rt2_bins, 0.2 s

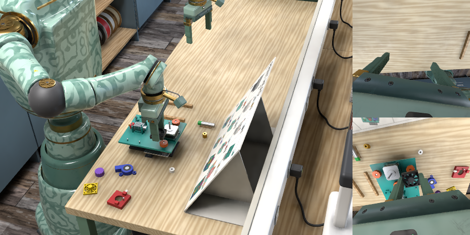R 473 -203 108, 1 0 -100, 7 -100 0, 39. L 432 317 151, 1 0 -100, -29 -96 0, 110. Base. Camera 973 -1252 1055, -31 73 -61, 94 34 -6

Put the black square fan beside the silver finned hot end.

0 99 145 135 128 128 120 175 128 128 128 128 128 128 0 128 128 128
